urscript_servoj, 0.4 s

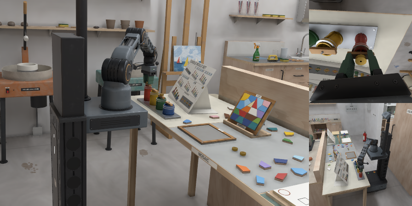R joints -51 58 57 0 66 -141, 437 471 987, 0 -1 -100, -21 98 -1, 35. Torso joints 583. Base. Camera -442 -1441 1426, 42 87 -27, 90 -42 5
servoj([-0.8977, 1.0096, 0.9939, -0.0057, 1.1436, -2.4525])
rq_move(161)
set_torso([0.583])
set_base([0.000, 0.000, 0.0000])

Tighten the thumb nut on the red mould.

servoj([-0.8990, 1.0098, 0.9954, -0.0084, 1.1403, -2.8301])
rq_move(255)
set_base([0.000, 0.000, -0.0001])
